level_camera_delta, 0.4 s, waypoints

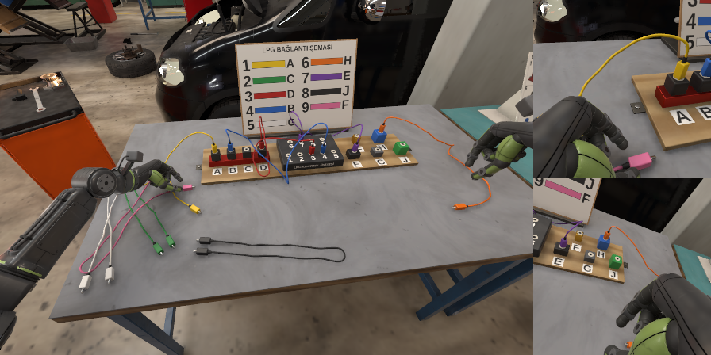R 425 339 363, -17 98 5, 24 0 97, 12, tips 15 28 124, 15 66 125, 6 44 74, -10 40 66, -21 39 60. L -263 525 494, 62 77 13, 20 0 -98, 11, tips 15 -28 124, 15 -66 125, 6 -43 74, -10 -40 66, -22 -39 60. Base. Head 4 45. Camera 1376, 0 71 70, 100 0 0

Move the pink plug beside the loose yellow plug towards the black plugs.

R500500500500500500499t500500500i499501500m500500500r500501500l500500500 L515516502500500500501t500500500i500501500m500500500r500500500l500500500 B500500500 E499500
